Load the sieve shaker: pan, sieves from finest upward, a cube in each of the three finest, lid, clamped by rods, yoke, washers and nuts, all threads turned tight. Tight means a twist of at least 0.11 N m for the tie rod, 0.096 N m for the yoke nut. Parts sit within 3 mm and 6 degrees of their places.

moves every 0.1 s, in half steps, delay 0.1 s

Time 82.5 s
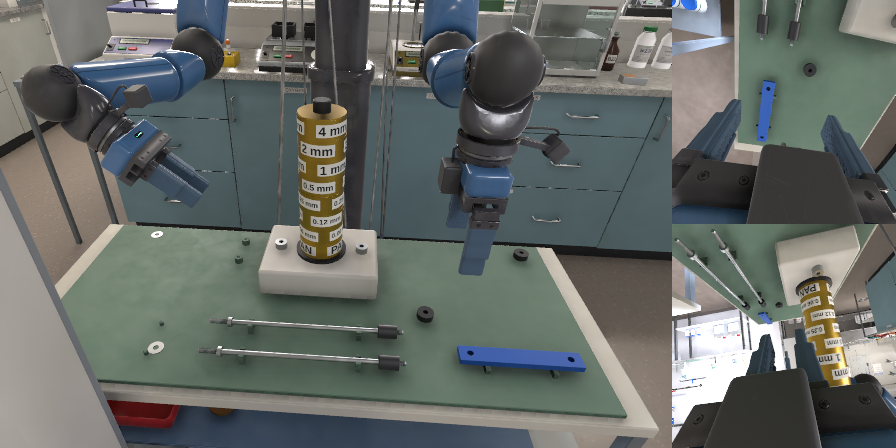C534 R451584394577564495506500600026e434549471 L546586366500600500507500600094e551544445

hold
hold
hold
R499500499
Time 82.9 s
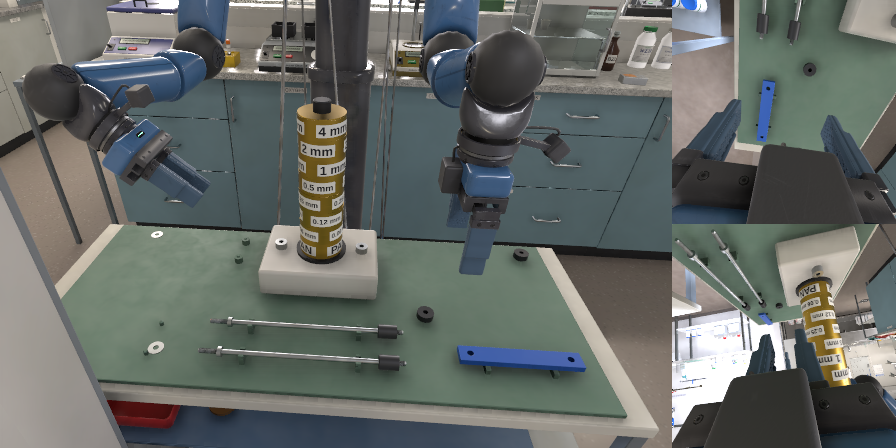C534 R451584394576564495506500600026e434549471 L546586366500600500507500600094e551544445

hold
hold
hold
R500502500 L500502500
R500514500e500514500 L500512500e500514500
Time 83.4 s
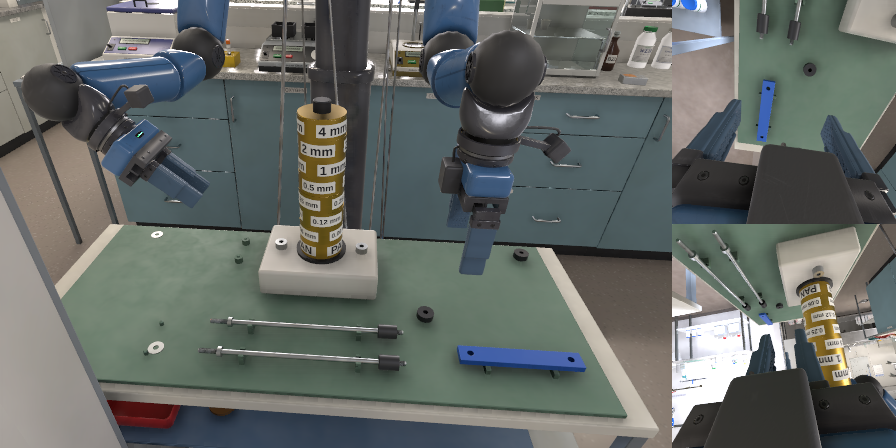C534 R451584394576564495506500600026e434549471 L546586366500600500507500600094e551544445

R500528500e500530500 L500528500e500530500
R500540500e500540500 L500540500e500540500
R500548500e500542500 L500548500e501542501
R500552500e500542500 L500552500e501542501
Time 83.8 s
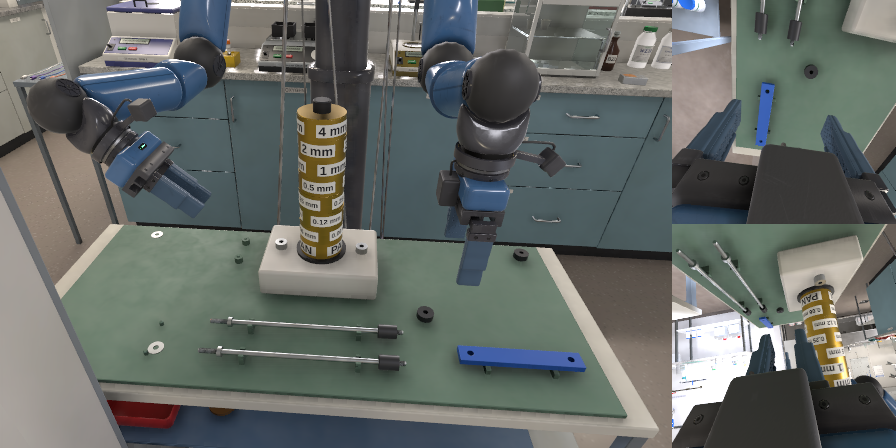C534 R451591394576564495506500600026e434557471 L546593366500600500507500600094e551551445

R500544500e500540500 L500546503e500542500
R500538500e500540500 L500538503e500540500
R501536501e500540500 L500536500e500540500
R501540501e500540500 L500538500e501540499
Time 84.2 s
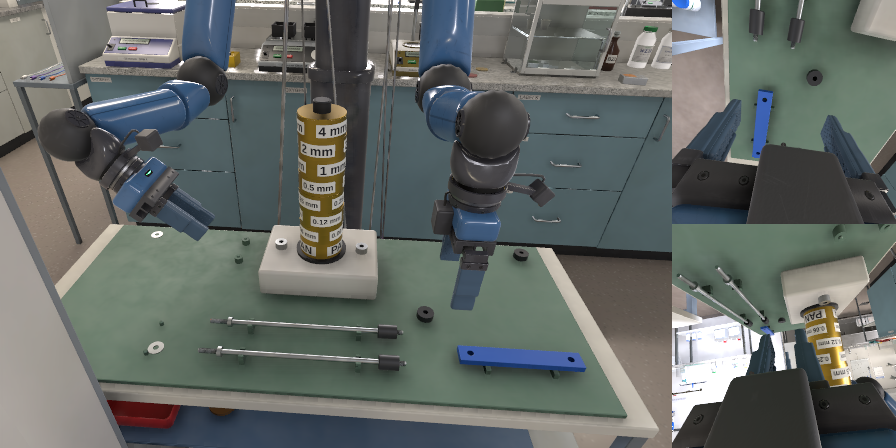C534 R451601394576564495506500600026e434566471 L546604366500600500507500600094e551560445

R500538500e500540500 L500538500e501540499
R500538500e500540500 L500538500e500540500
R500538500e500540500 L500538500e500540500
R499534501e500540500 L500534500e501540499
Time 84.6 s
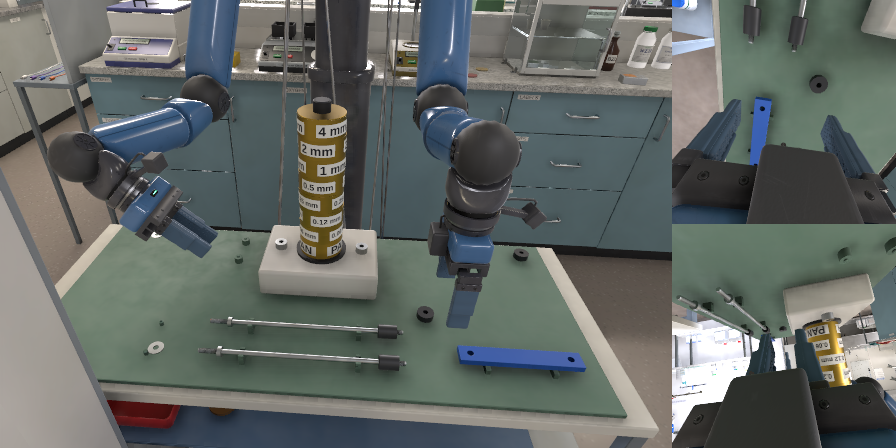C534 R451610394576564495506500600026e434574471 L546612366500600500507500600094e551569445

R499524501e500538500 L501524501e500538497
R500510500 L500510500
L500502500
hold
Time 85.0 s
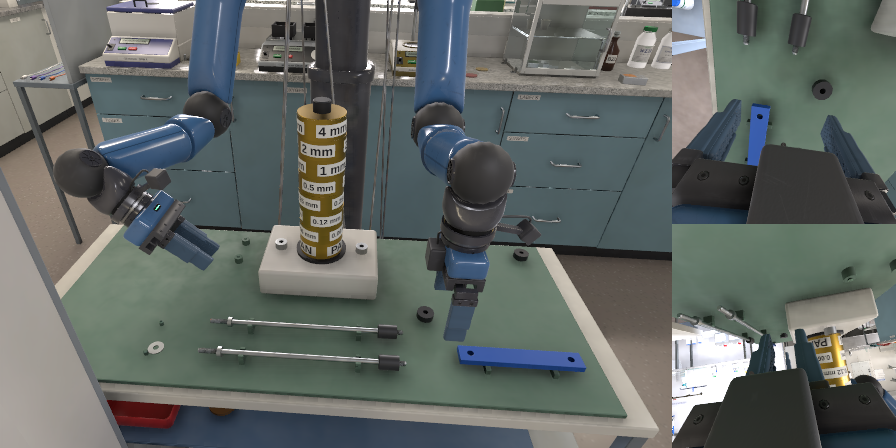C534 R451614393576564495506500600026e434579471 L546616366500600500507500600094e551574444

hold
hold
L475504494500500500460
L445508484500500500460
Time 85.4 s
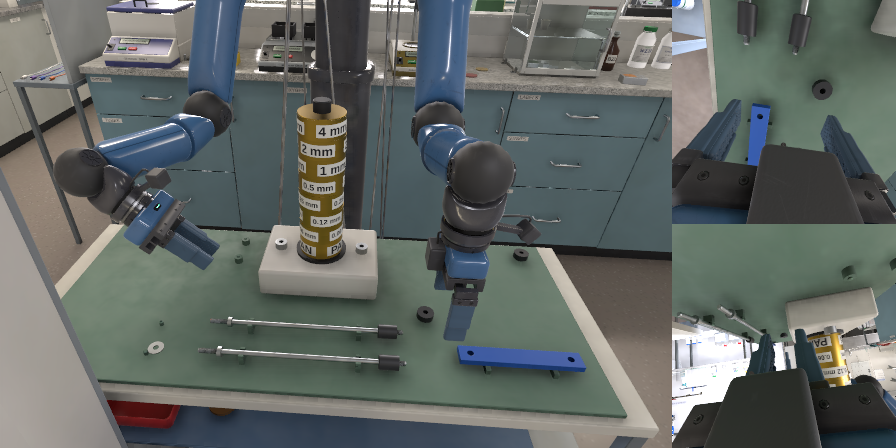C534 R451614394576564495506500600026e434579471 L545617366500600500506500600094e550574444

L414512473500500500460
L391516467
L380518464500500500460
L384518465500500500460
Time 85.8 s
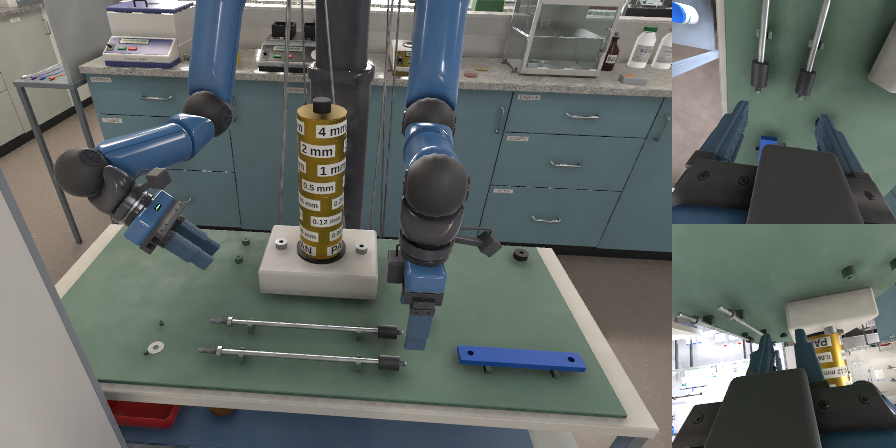C534 R451614394576565495506500600026e434579471 L525620360500600501507499600064e540567436

L408518472500500500469
L437518478499500501500
R501500501 L469510488
L492502497
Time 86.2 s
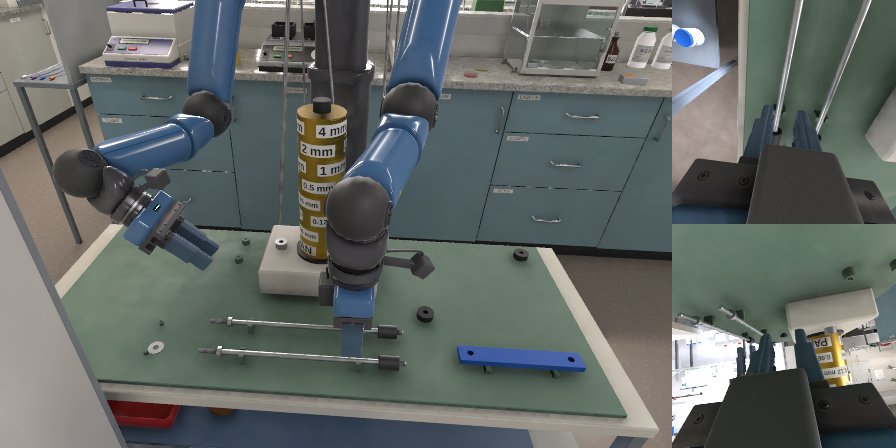C534 R451614394576564495506500600026e434579471 L507624355501600501507499600026e533560430

hold
hold
L500514500
L499528499
